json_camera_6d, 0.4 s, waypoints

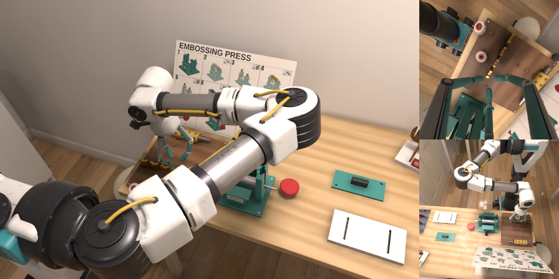R -107 61 1092, 10 67 74, 39 -71 59, 29, tips 0 -21 199, 18 10 200, -18 10 200. Base. Camera 936, -9 -66 -75
{"arm": {"position": [-0.107, 0.061, 1.092], "rotation": [-0.915, -0.230, 0.331, 0.391, -0.710, 0.586], "gripper": 0.029, "thumb": [0.000, -0.021, 0.199], "index": [0.018, 0.010, 0.200], "middle": [-0.018, 0.010, 0.200]}, "base": [0.000, 0.000, 0.000]}

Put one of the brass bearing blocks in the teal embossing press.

{"arm": {"position": [-0.107, 0.098, 1.137], "rotation": [-0.916, -0.243, 0.319, 0.391, -0.716, 0.579], "gripper": 0.030, "thumb": [0.000, -0.021, 0.199], "index": [0.018, 0.011, 0.199], "middle": [-0.018, 0.010, 0.200]}, "base": [0.000, 0.000, 0.000]}
